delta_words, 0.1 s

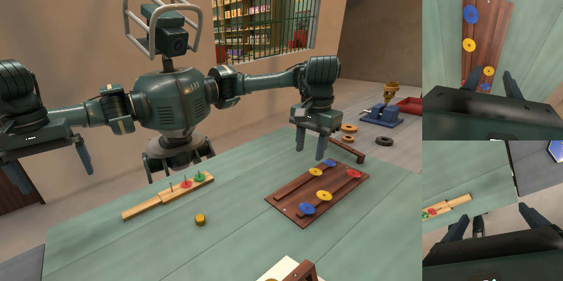R -357 250 357, 0 100 -1, -91 0 -42, 110. L 235 310 475, 0 100 0, -53 0 85, 48. Base. Camera 415, -4 47 88, 100 10 0

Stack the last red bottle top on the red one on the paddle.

L right 66 down 2 near 1 tipaway 0 B500500500
